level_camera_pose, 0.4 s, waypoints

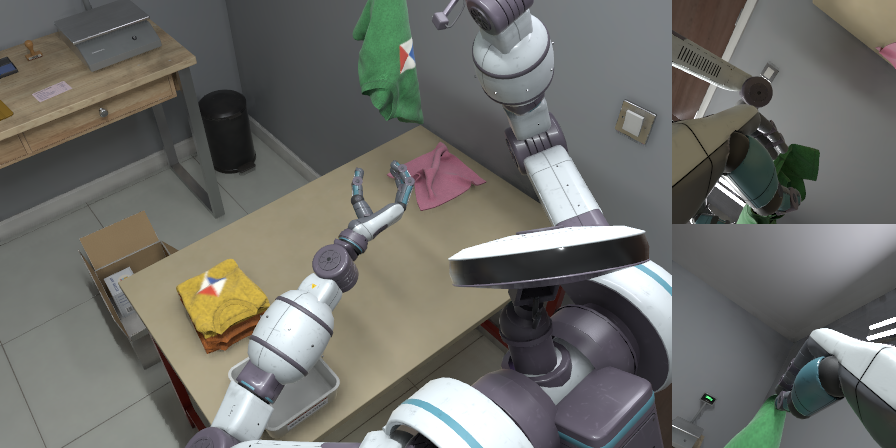R 88 474 1187, -50 45 74, -25 -90 37, 0, tips 20 46 154, 27 63 155, 6 59 153. L 46 918 1085, -8 -39 92, -100 1 -8, 59, tips 21 -18 153, 30 -98 155, 6 -98 155. Base. Camera 1307, -4 70 71, 100 5 0
R522618547450545574475410537000t500500500i500500500m500500500 L511729521492461592400501492059t500500500i500500500m500500500 B500500500

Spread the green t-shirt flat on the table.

R522616546449544574475410537000t505531488i502480492m501494496 L515726524500448585401488493059
